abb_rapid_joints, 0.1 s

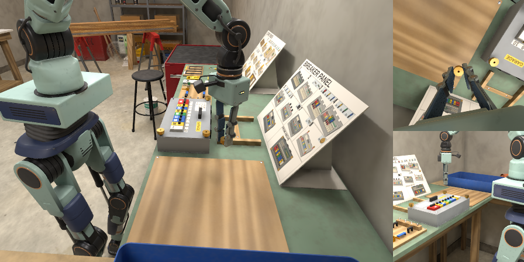R joints 28 43 37 99 -33 49 -25, 545 -11 117, 1 0 -100, -75 66 -1, 23. Torso joints 451. Base. Camera 580 -583 486, -17 83 -53, 98 21 1
MoveAbsJ [27.9,43.1,36.6,98.8,-32.9,48.5,-25.3], vmax, fine, tool0;
g_MoveTo 23.3;
Set_torso [451.4];
Set_base [0.0,0.0,0.0];

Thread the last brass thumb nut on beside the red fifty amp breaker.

MoveAbsJ [28.9,42.3,42.6,104.3,-37.6,48.5,-41.4], vmax, fine, tool0;
g_MoveTo 13.9;
